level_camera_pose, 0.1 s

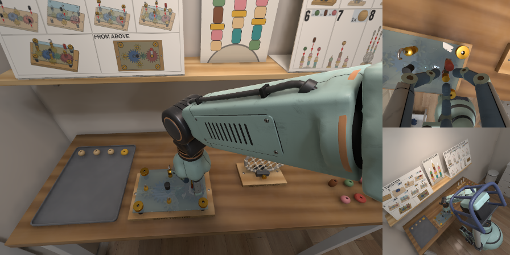R 7 445 256, 5 100 6, 96 -3 -27, 29, tips 0 -22 146, 20 12 147, -19 11 146. Base. Head -3 42. Camera 518, 0 67 74, 100 0 0
R502611314505600506596497473029t500500500i500500500m500500500 B500500500 E500500

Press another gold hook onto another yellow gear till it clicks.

R502609314505600506596497473030i500501500
